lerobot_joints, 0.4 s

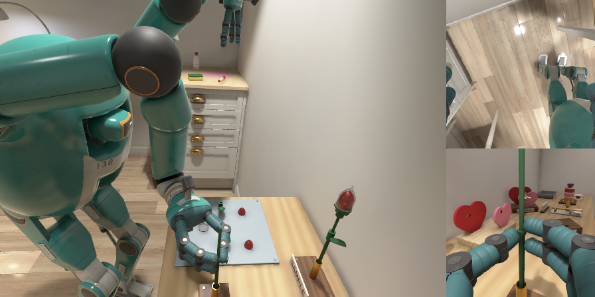R joints 133 20 -141 118 62 -110 -97, 513 -227 127, 72 -69 -2, -69 -72 4, 3, tips 0 -9 145, 12 10 146, -12 11 147. L joints 150 2 83 100 -128 -114 7, 363 354 407, 0 0 -100, 0 -100 0, 126, tips 0 75 145, 12 -74 147, -12 -74 147. Torso joints 417. Base. Camera 570 -473 477, -20 85 -49, 96 27 7
{"right_j1.pos": 133.2, "right_j2.pos": 19.5, "right_j3.pos": -141.5, "right_j4.pos": 117.6, "right_j5.pos": 62.0, "right_j6.pos": -110.3, "right_j7.pos": -97.2, "right_grip.pos": 2, "right_thumb_x.pos": 0.0, "right_thumb_y.pos": -9.4, "right_thumb_z.pos": 145.3, "right_index_x.pos": 11.5, "right_index_y.pos": 10.5, "right_index_z.pos": 146.5, "right_middle_x.pos": -11.5, "right_middle_y.pos": 10.5, "right_middle_z.pos": 146.7, "left_j1.pos": 149.8, "left_j2.pos": 1.8, "left_j3.pos": 83.1, "left_j4.pos": 100.1, "left_j5.pos": -128.2, "left_j6.pos": -114.4, "left_j7.pos": 6.8, "left_grip.pos": 100, "left_thumb_x.pos": 0.0, "left_thumb_y.pos": 75.1, "left_thumb_z.pos": 145.5, "left_index_x.pos": 11.5, "left_index_y.pos": -74.1, "left_index_z.pos": 146.5, "left_middle_x.pos": -11.5, "left_middle_y.pos": -74.1, "left_middle_z.pos": 146.5, "t1.pos": 417.5, "forward.pos": 0.0, "left.pos": 0.0, "turn_left.pos": 0.0}

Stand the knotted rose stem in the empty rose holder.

{"right_j1.pos": 132.3, "right_j2.pos": 19.1, "right_j3.pos": -141.6, "right_j4.pos": 117.0, "right_j5.pos": 61.8, "right_j6.pos": -110.2, "right_j7.pos": -96.9, "right_grip.pos": 5, "right_thumb_x.pos": 0.0, "right_thumb_y.pos": -11.7, "right_thumb_z.pos": 145.6, "right_index_x.pos": 11.5, "right_index_y.pos": 12.7, "right_index_z.pos": 146.7, "right_middle_x.pos": -11.5, "right_middle_y.pos": 12.6, "right_middle_z.pos": 146.8, "left_j1.pos": 149.8, "left_j2.pos": 1.8, "left_j3.pos": 83.1, "left_j4.pos": 100.1, "left_j5.pos": -128.2, "left_j6.pos": -114.4, "left_j7.pos": 6.8, "left_grip.pos": 100, "left_thumb_x.pos": 0.0, "left_thumb_y.pos": 75.1, "left_thumb_z.pos": 145.5, "left_index_x.pos": 11.5, "left_index_y.pos": -74.1, "left_index_z.pos": 146.5, "left_middle_x.pos": -11.5, "left_middle_y.pos": -74.1, "left_middle_z.pos": 146.5, "t1.pos": 417.6, "forward.pos": -0.1, "left.pos": 0.2, "turn_left.pos": 0.0}
